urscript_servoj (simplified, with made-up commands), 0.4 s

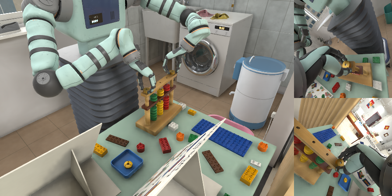R joints 42 33 -50 125 61 -123 108, 413 -77 930, 0 -1 -100, 100 7 0, 23, tips 10 21 105, 21 57 106, 4 56 105. L joints 56 44 -52 95 136 -107 -45, 395 111 931, 0 0 -100, 71 71 0, 23, tips 15 -20 105, 20 -57 106, 4 -55 106. Torso joints 292. Base. Camera 864 -548 1320, -58 60 -55, 74 68 -3
right: servoj([0.7256, 0.5747, -0.8730, 2.1888, 1.0605, -2.1526, 1.8866])
right: rq_move(182)
right: set_thumb([0.010, 0.021, 0.105])
right: set_index([0.021, 0.057, 0.106])
right: set_middle([0.004, 0.056, 0.105])
left: servoj([0.9731, 0.7637, -0.8997, 1.6657, 2.3814, -1.8603, -0.7924])
left: rq_move(181)
left: set_thumb([0.015, -0.020, 0.105])
left: set_index([0.020, -0.057, 0.106])
left: set_middle([0.004, -0.055, 0.106])
set_torso([0.292])
set_base([0.000, 0.000, 0.0000])

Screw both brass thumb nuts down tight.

right: servoj([0.7290, 0.6890, -0.8703, 2.1965, 1.0306, -1.8039, 1.4940])
right: rq_move(132)
right: set_thumb([0.012, 0.014, 0.104])
right: set_index([0.020, 0.066, 0.105])
right: set_middle([0.005, 0.065, 0.105])
left: servoj([0.8811, 0.8069, -0.8268, 1.7600, 2.2236, -1.6902, -0.6227])
left: rq_move(134)
left: set_thumb([0.013, -0.014, 0.105])
left: set_index([0.020, -0.065, 0.106])
left: set_middle([0.005, -0.064, 0.105])
set_base([0.000, 0.000, -0.0001])
